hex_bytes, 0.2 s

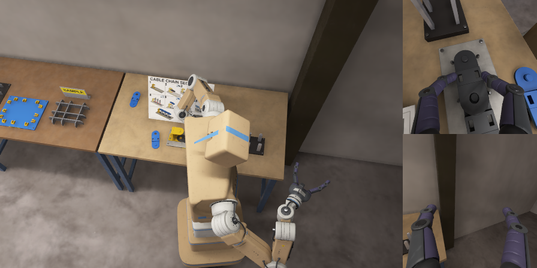R 467 1366 574, 61 7 79, 79 -8 -60, 126, tips 0 -74 146, 0 74 147. L 34 1866 1007, 59 78 -23, -37 1 -93, 44, tips 0 29 145, 0 -32 146. Base. Camera 1895, -1 87 50, 100 1 0

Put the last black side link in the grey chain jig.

8017FA80B8008008000008008008008008008008387F67B8800800800C4A800800800800800800800800800
